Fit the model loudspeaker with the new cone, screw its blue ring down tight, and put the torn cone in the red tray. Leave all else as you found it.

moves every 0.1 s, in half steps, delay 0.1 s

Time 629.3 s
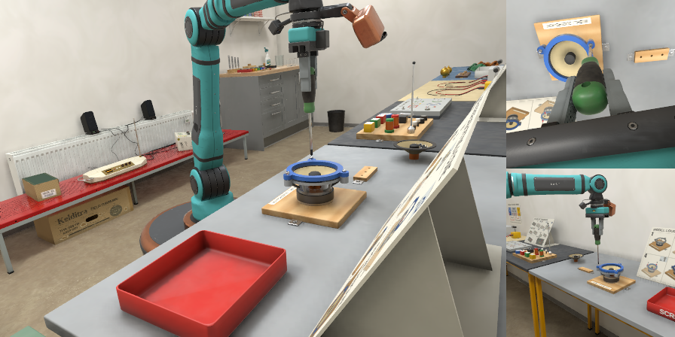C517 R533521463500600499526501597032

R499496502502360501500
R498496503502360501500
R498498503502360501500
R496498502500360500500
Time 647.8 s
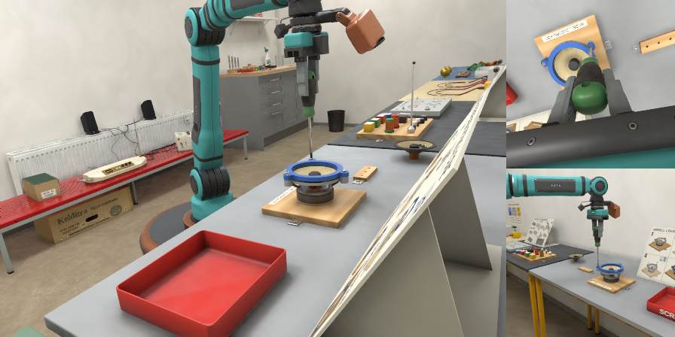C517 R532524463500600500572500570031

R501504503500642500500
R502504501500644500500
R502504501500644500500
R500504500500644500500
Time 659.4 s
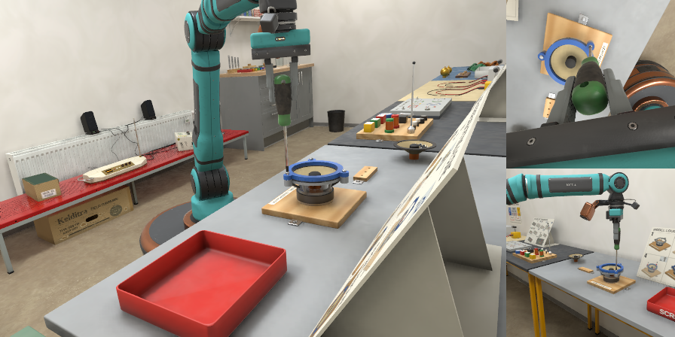C517 R516523438500600499401500512032

R500504500501640498500
R501504503499642497500
R501504503498642499500
R501502503498642499500
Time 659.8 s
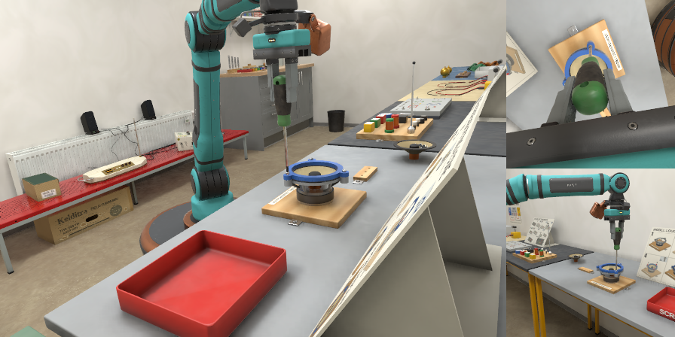C517 R516523438500600500447499585032

R501502503498640499500
R499502502498640499500
R501502503498640499500
R501502503498642499500
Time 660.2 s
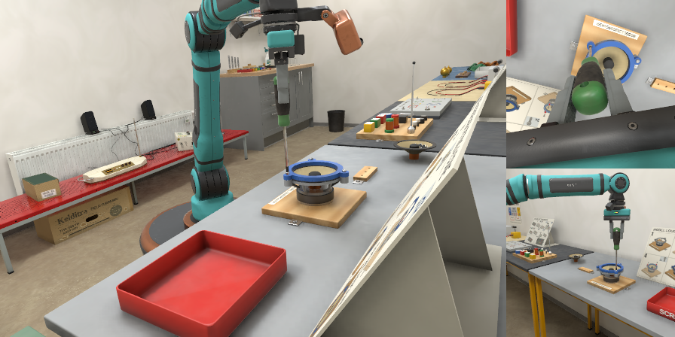C517 R516523438500600500525500597032

R501502503498642499500
R501502503498642499500
R501502503500640500500
R502502501500640500500
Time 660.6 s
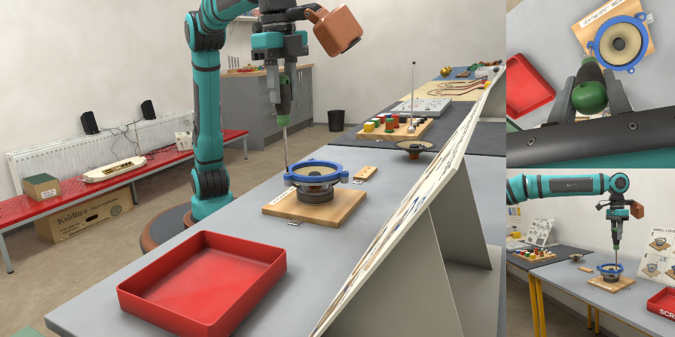C517 R516523438500600500583500556032

R502502501500640500500
R501502503499642502500
R501502503499642502500
R501502503499642502500
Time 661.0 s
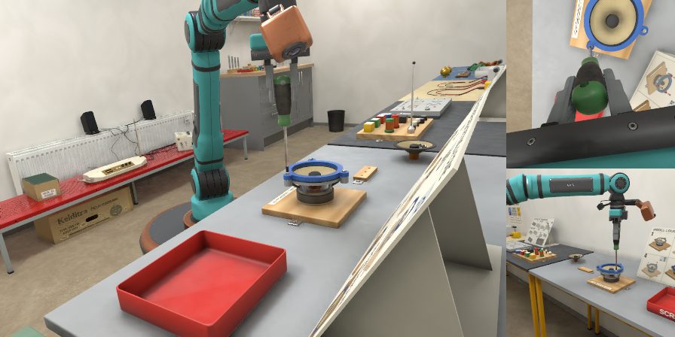C517 R516523438500600500595500469032

R499502502500640500500
R499502502500640500500
R499502502500642500500
R501500503500628500500
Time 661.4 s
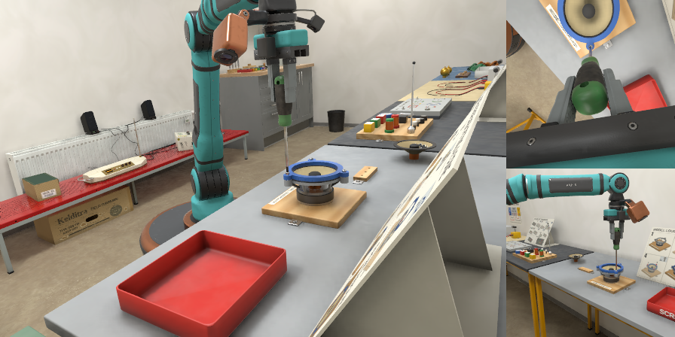C517 R516523438501600500543500410032

R502492501502588501500
R502484501502530501500
R501484503500460500500
R499486504500404500500
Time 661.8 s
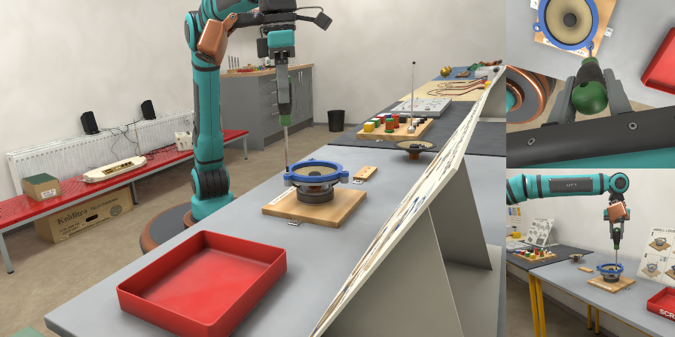C517 R516522438500600500499500400032

R499492504498372499500
R499496502498362499500
R499496502498362499500
R499496502498362499500
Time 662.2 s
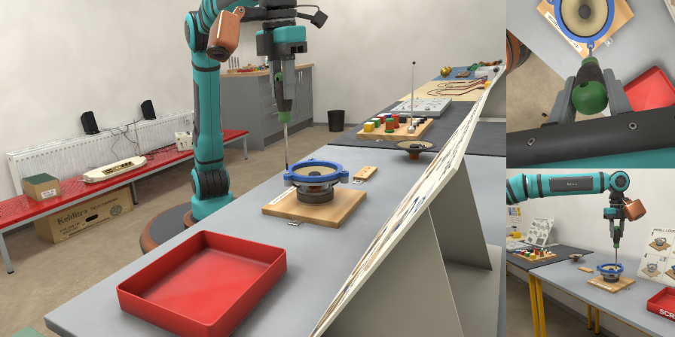C517 R516522438500600501564500424032

R501496503498360499500
R501498503498360499500
R501498503498360499500
R501496503500360500500
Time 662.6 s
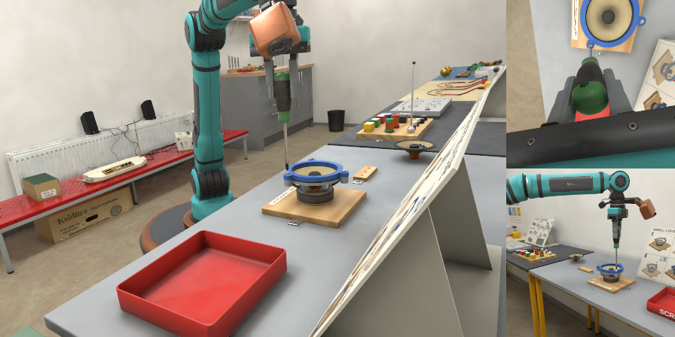C517 R516522438500600500600500494032

R501496503500360500500
R501496503500360500500
R501496503500360500500
R499496504500360500500
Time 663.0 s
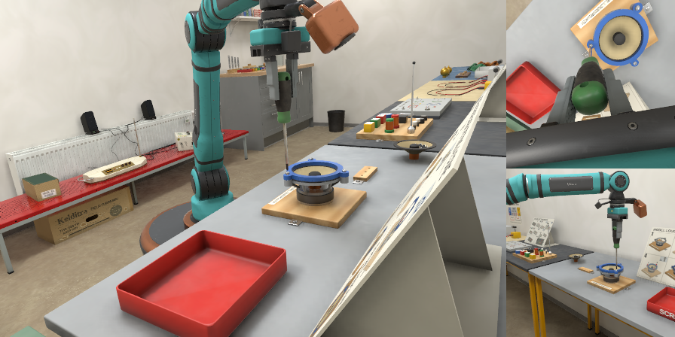C517 R516521438500600500573500568032

R501498503500360500500
R501498503500360500500
R499498502500360500500
R499496502502360501500
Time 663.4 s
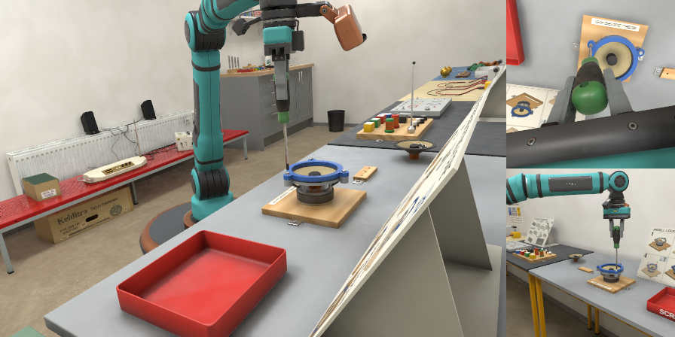C517 R516522438500600499500501600032

R499496502502360501500
R501496503502360501500
R501498503502360501500
R499502504500360500500
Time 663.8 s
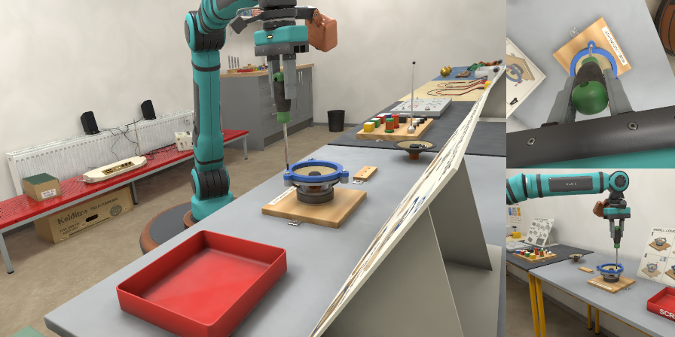C517 R516521438500600500427500569032

R501510503500360500500
R499514502500400500500
R499510502499486502500
R501506503500570500500
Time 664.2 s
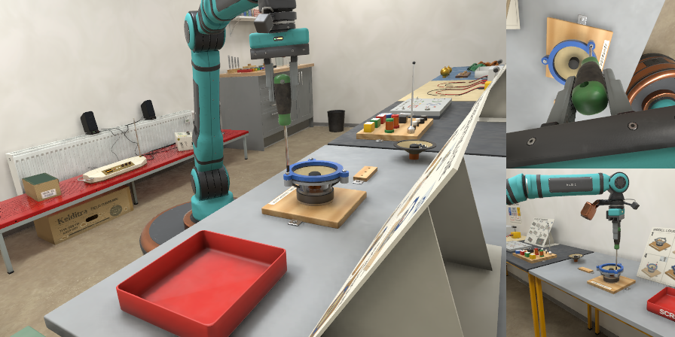C517 R516523438500600500400500505032

R501502503500622500500
R502502501500638500500
R502502501501640498500
R501502503500642500500
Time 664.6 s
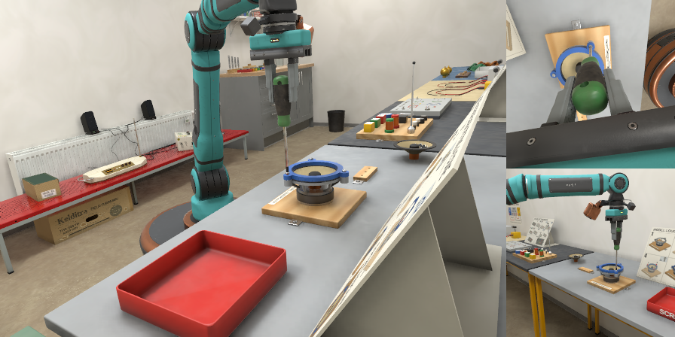C517 R516523438500600500422500563032

R501502503498642499500
R501502503498642499500
R501502503498642499500
R499502502498642499500
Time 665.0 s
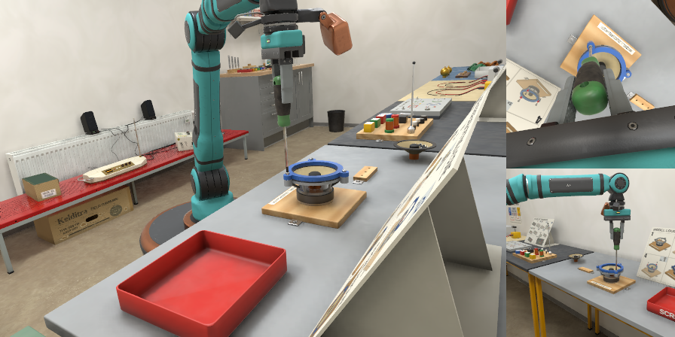C517 R516523438500600500492500600032

R501502503498642499500
R501502503498642499500
R501502503498642499500
R501502503498644499500
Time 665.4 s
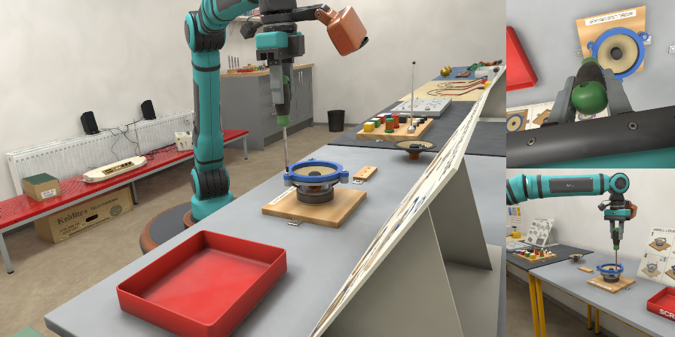C517 R516523438500600500567500574032

R502502501498644499500
R502502501500642500500
R502502501500642500500
R502502501499642502500
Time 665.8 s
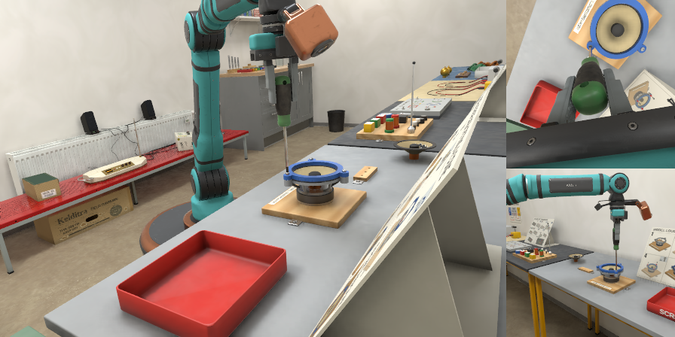C517 R516523438500600501600500502032

R501502503499642502500
R501502503499642502500
R499504502500642500500
R499504502500644500500
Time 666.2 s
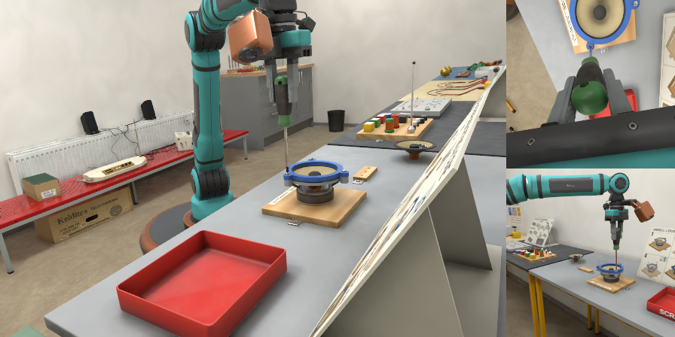C517 R516523438500600500570500429032

R499502502500644500500
R502502501500616500500
R502502501500572500500
hold
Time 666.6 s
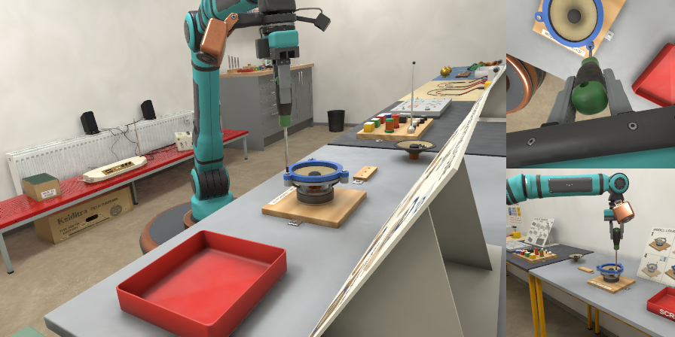C517 R516523438501600500508500400032

hold
R501502503500502500500
hold
R501500503
R499492502
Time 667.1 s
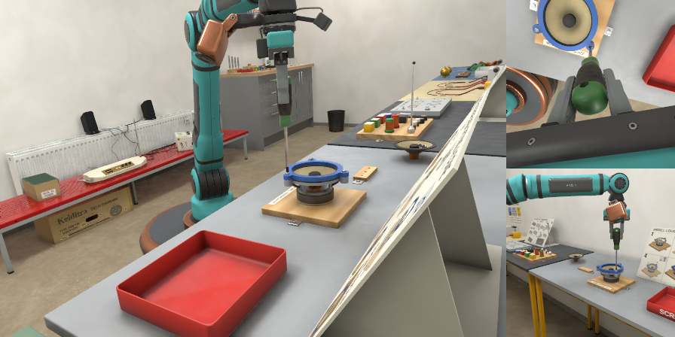C517 R516523438500600500495500400032

R499486502500490500500
R499484502500450500500
R501486503499406502500
R501492503499374502500
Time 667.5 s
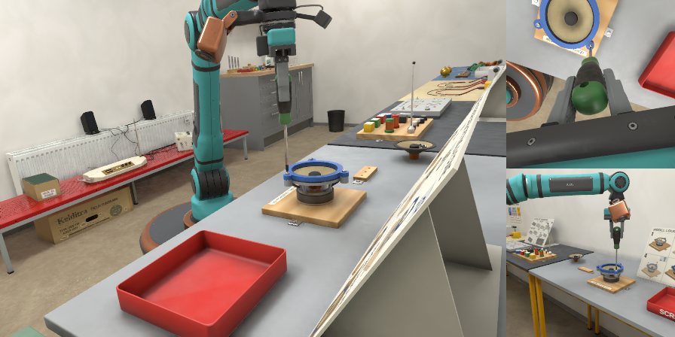C517 R516522438500600500518500402032

R501496503498364499500
R501496503498362499500
R501496503498362499500
R501498503500360500500
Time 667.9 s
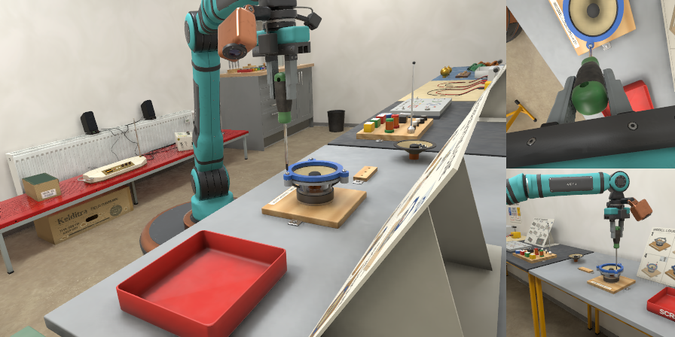C517 R516522438500600500583500444032

R501498503500360500500
R501498503500360500500
R501496503498360499500
R499496504498360499500
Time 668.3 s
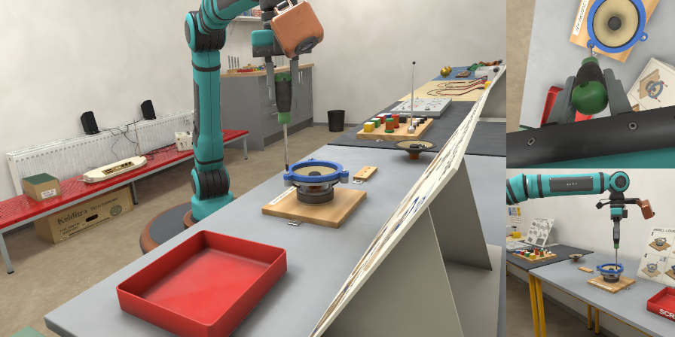C517 R516522438500600500598501522032

R498496503500360500500
R499496502500360500500
R499496502502360501500
R501498503503360499500
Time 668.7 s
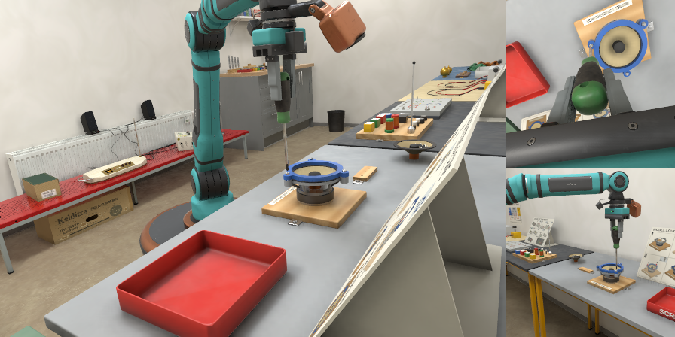C517 R516522438500600499551501586032

R501498503502360501500
R501498503500360500500
R501496503500360500500
R501496503500360500500
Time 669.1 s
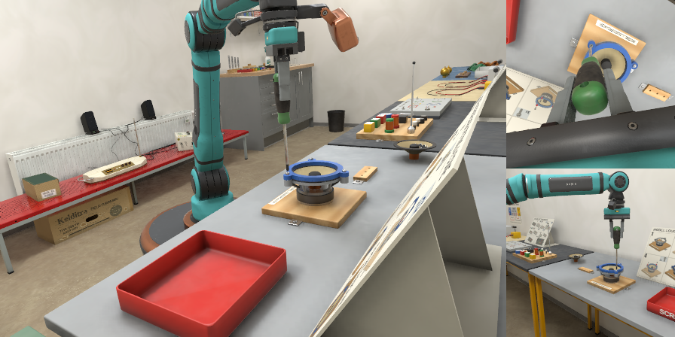C517 R516522438500600499472501596032

R501496503502360501500
R499498502502360501500
R499500502502360501500
R499510502500360500500
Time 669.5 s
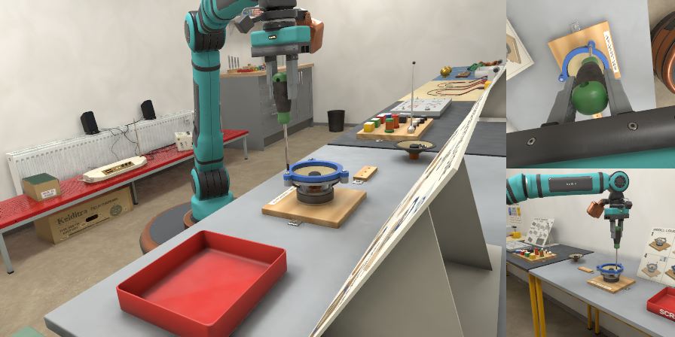C517 R516522438501600500411500546032

R501514503499392502500
R501512503499476502500
R501506503499562502500
R501504503500618500500
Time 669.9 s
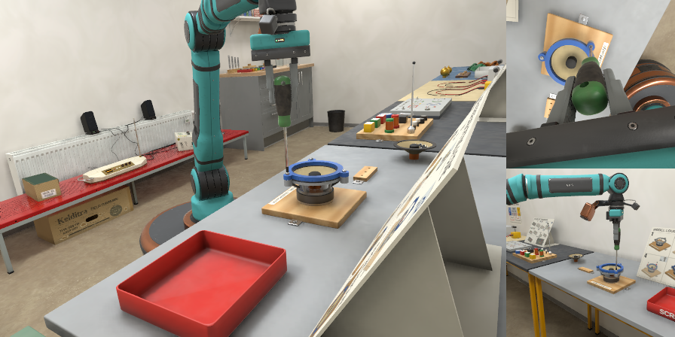C517 R516523438500600499401500517032

R501504503501638498500
R501504503501642498500
R502504501501642498500
R502504501501642498500
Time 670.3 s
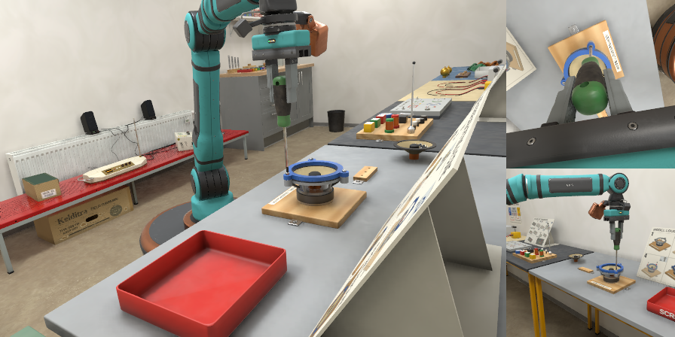C517 R516523438500600500443500582032

R501504503501642498500
R501504503498642499500
R501504503498642499500
R501504503498644499500
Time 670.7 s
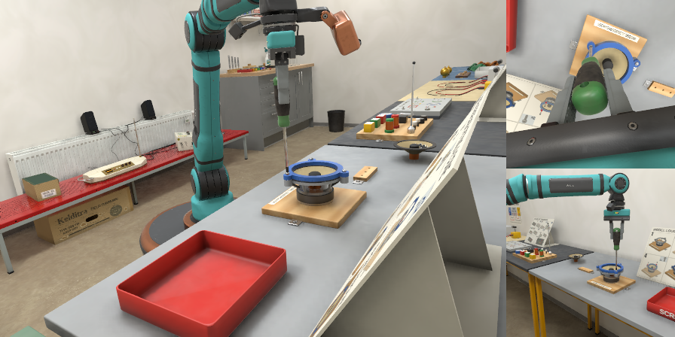C517 R516523438500600500520500598032

R502504501498644499500
R501504503498644499500
R502504501498642499500
R502504501498642499500
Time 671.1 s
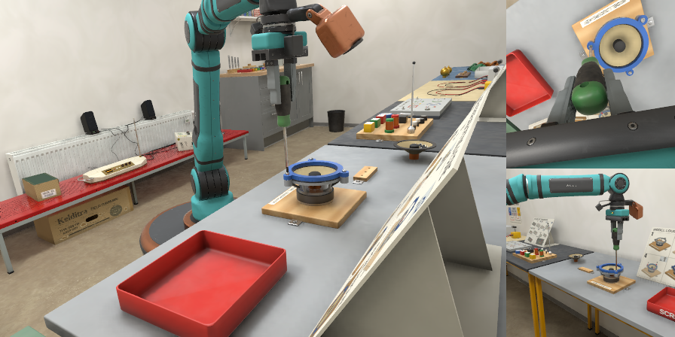C517 R516523438500600500586500552032

R502504501498642499500
R502504501498642499500
R501504503498642499500
R502504501498642499500
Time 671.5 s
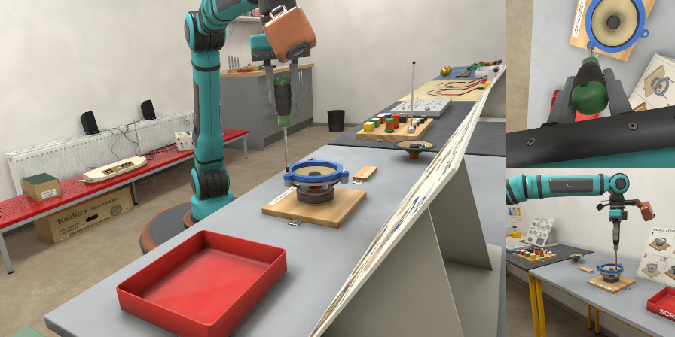C517 R516523438500600500597500474032

R502504501500644500500
R502504501500644500500
R502504501500644500500
R501504503499644502500
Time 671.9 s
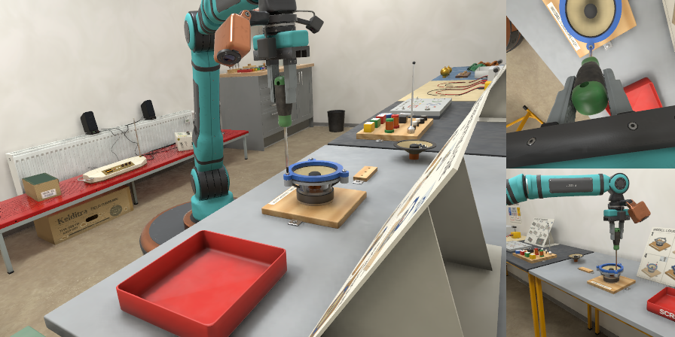C517 R516524438500600500555500417032

R500498500500620500500
R500490500500576500500
R500484500500510500500
R501484503499442502500
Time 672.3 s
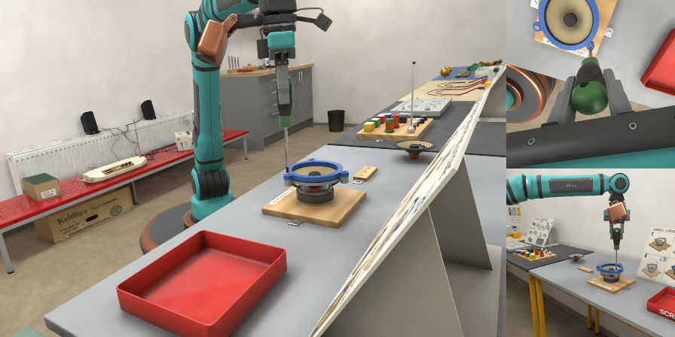C517 R516523438500600501498501400032

R499488504497392501500
R499494504500368500500
R501496503500362500500
R501496503498360499500
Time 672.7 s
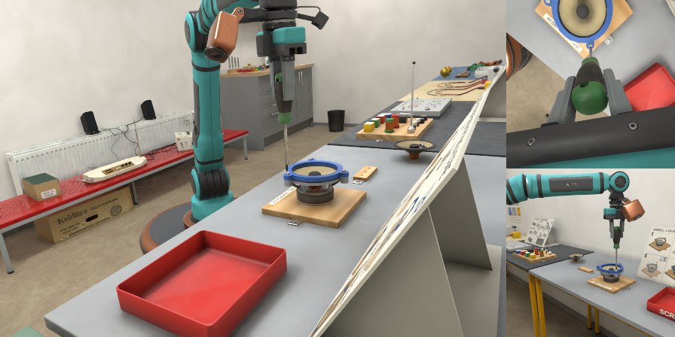C517 R516522438500600500561501421032

R501496503498360499500
R501496503498360499500
R501496503500360500500
R501498503500360500500
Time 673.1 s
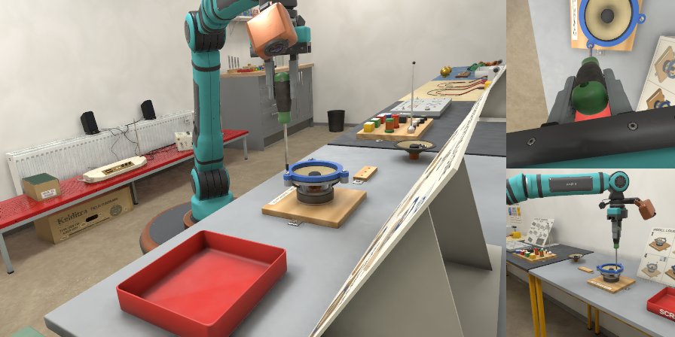C517 R516522438500600500599500490032

R499498502500360500500
R499498502500360500500
R499496502501360498500
R499496504501360498500
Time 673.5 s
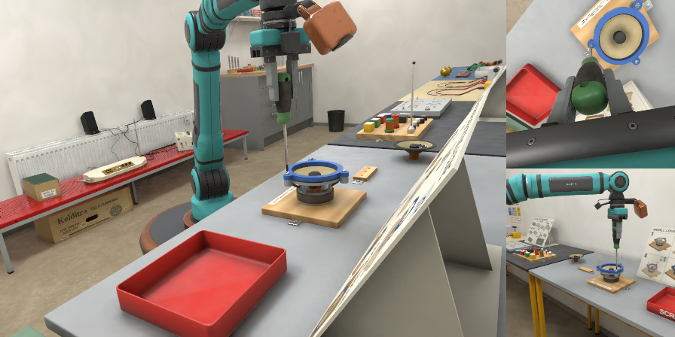C517 R516522438500600500576501566032

R499496504500360500500
R499496504500360500500
R501496503500360500500
R502498501502360501500
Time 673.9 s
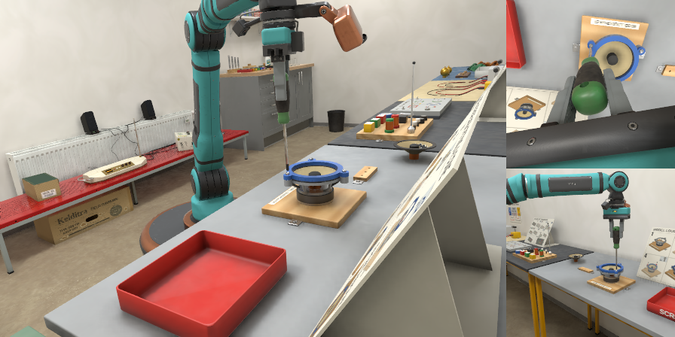C517 R516522438500600499504501600032

R500498500502360501500
R501498503502360501500
R499496502500360500500
R499496504500360500500
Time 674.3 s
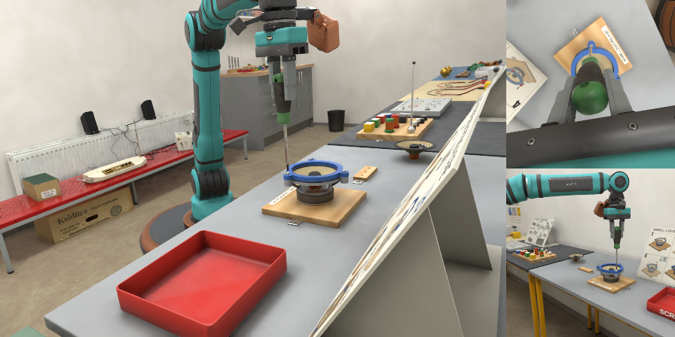C517 R516522438500600500430500572032

R499496502500360500500
R501498503499360502500
R501498503499392502500
R501496503499436502500
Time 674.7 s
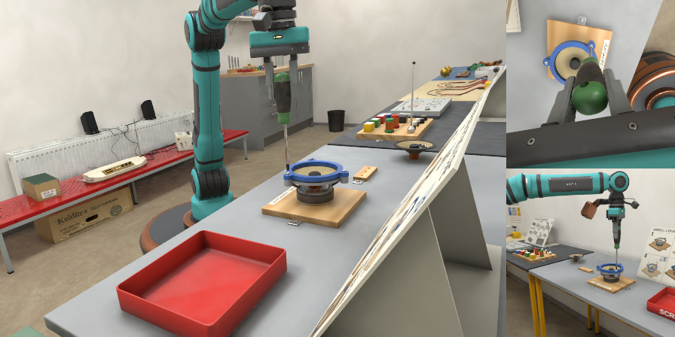C517 R516522438501600500400501501032

hold
hold
hold
hold
R501508503
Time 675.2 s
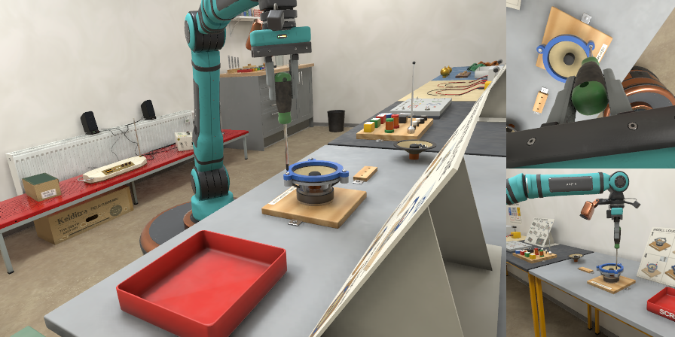C517 R516522438500600500400500491032

R501516503500508500500
R499516502500546500500
R499506502500588500500
R499504502500622500500
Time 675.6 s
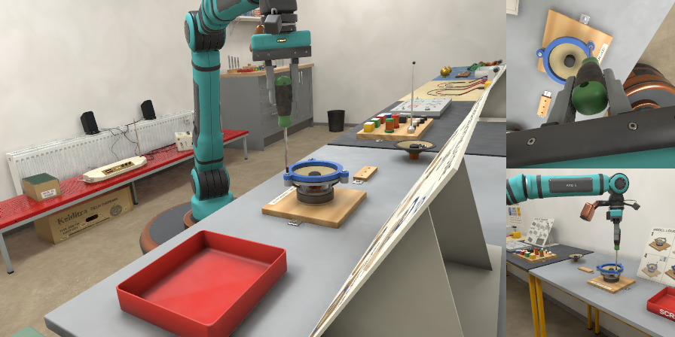C517 R516524438500600500401500511032

R499504502500636500500
R499504502500640500500
R499504502500642500500
R499504502500642500500
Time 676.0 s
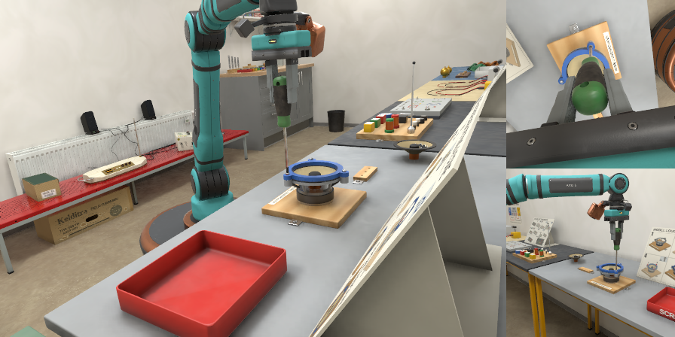C517 R516524438500600500438500579032

R499504502500642500500
R499504502500642500500
R498504503500642500500
R499504504500640500500
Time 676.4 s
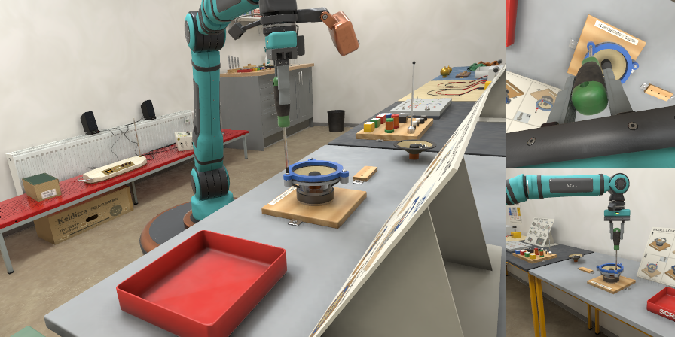C517 R516524438500600501515499599032

R499504504500640500500
R501504503499640502500
R501504503500642500500
R501504503500642500500
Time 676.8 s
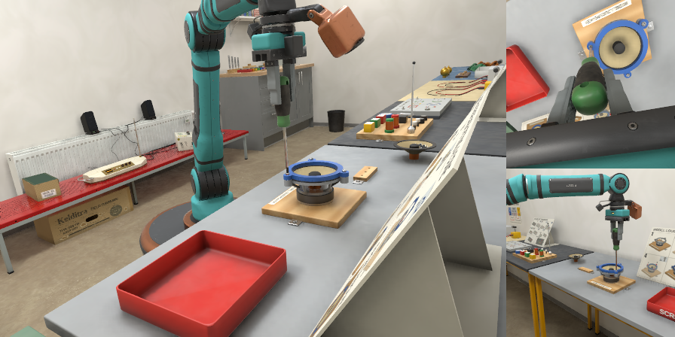C517 R516524438500600500582500557032

R501504503499642502500
R501504503499642502500
R501504503499642502500
R501504503500642500500
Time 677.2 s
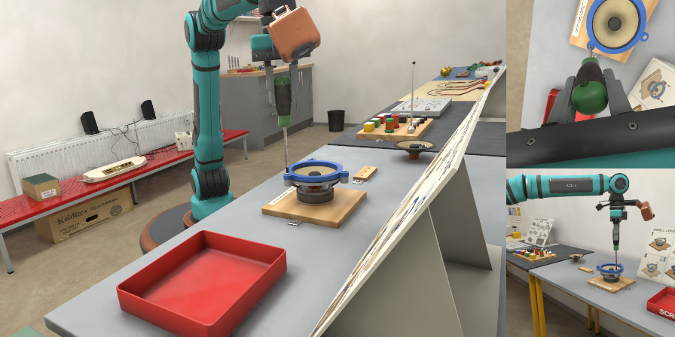C517 R516524438500600500598500479032

R501504503500640500500
R502504501502640501500
R502504501502642501500
R502504501502642501500
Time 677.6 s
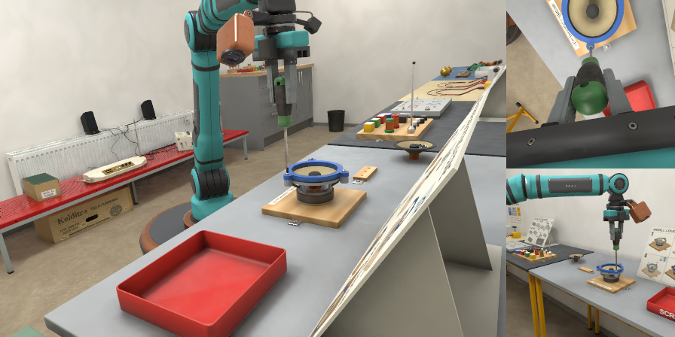C517 R516524439501600500561500421032

R502502501500630500500
R501492503500588500500
R501486503502532501500
R501484503500460500500
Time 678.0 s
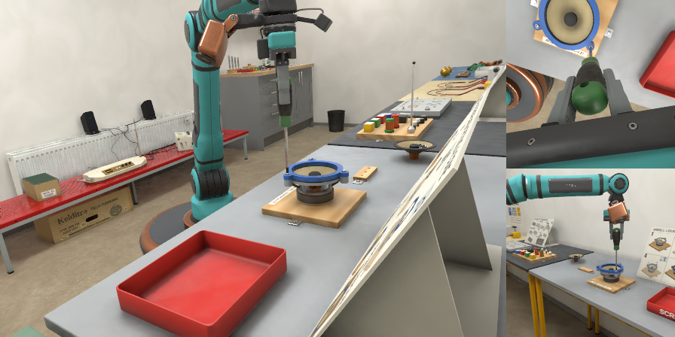C517 R516523438500600500498500400032

R499486502500406500500
R498492503500372500500
R498496503500362500500
R501498503498360499500
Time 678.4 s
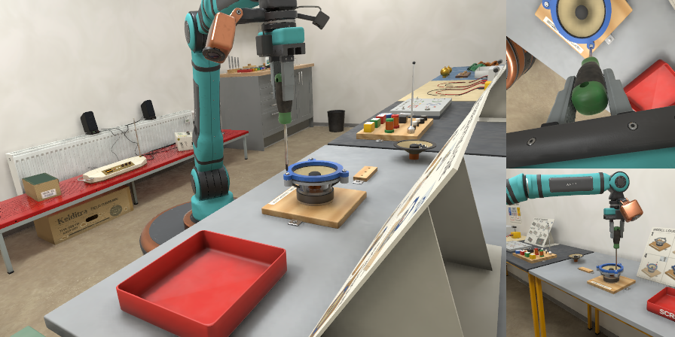C517 R516522438500600501556501417032

R501496503498362499500
R501496503498362499500
R498496503498360499500
R499498502500360500500
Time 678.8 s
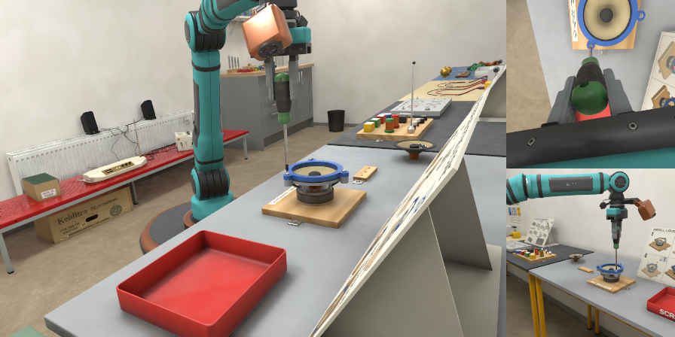C517 R516522438500600500599500484032

R499496502500360500500
R499496502500360500500
R501496503501360498500
R501496503501360498500
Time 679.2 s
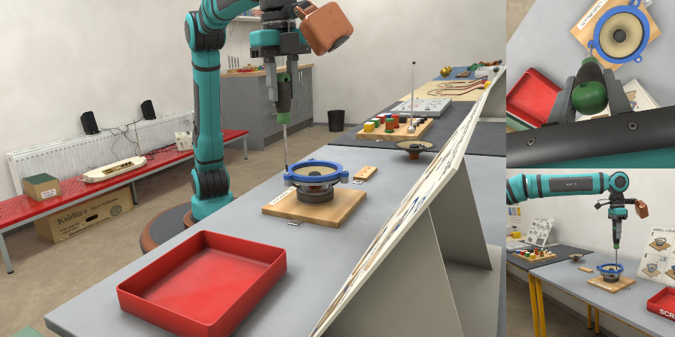C517 R516522438499600500585501552032

R499498502501360498500
R499498502500360500500
R499498502500360500500
R501496503500360500500
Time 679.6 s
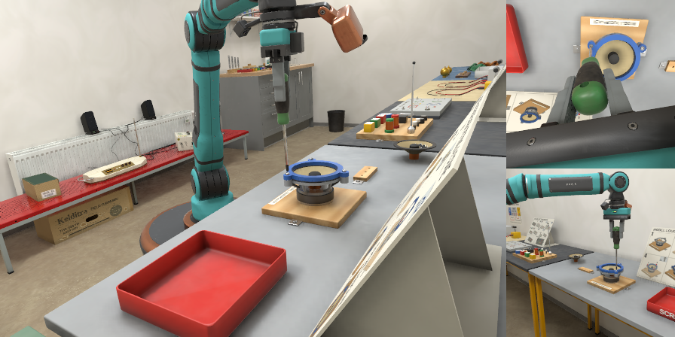C517 R516522438500600499510501599032

R502496501502360501500
R502496501502360501500
R502498501502360501500
R501498503500360500500
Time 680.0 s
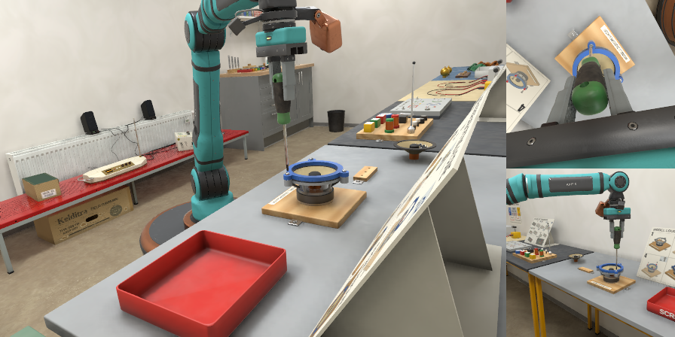C517 R516522438500600500435500576032

R501502503500360500500
R501510503500358500500
R501514503499400502500
R501512503499486502500
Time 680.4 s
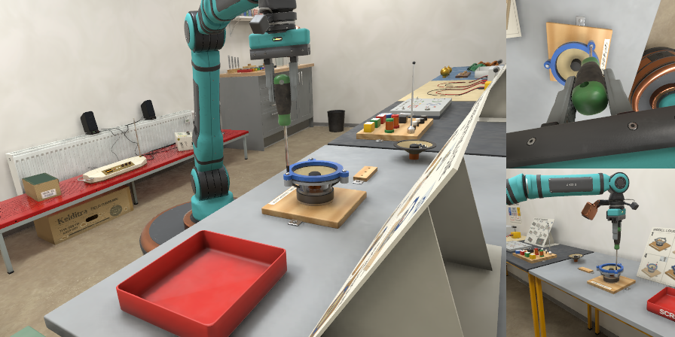C517 R516524438500600500400500508032

R501506503500570500500
R499504502500622500500
R499504502501638498500
R499504502500642500500
